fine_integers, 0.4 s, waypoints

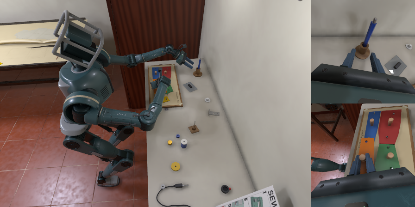R 422 161 69, -21 70 -68, 96 30 0, 16. L 704 343 77, 78 -27 -56, -33 -94 0, 44. Base. Camera 385 -896 979, 2 69 -72, 100 -7 -5
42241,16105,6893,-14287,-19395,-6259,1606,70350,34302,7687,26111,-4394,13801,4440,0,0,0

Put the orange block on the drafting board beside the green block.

42154,16135,4928,-14294,-19390,-6259,23,70355,34303,7682,26110,-4393,13799,4440,17,22,0
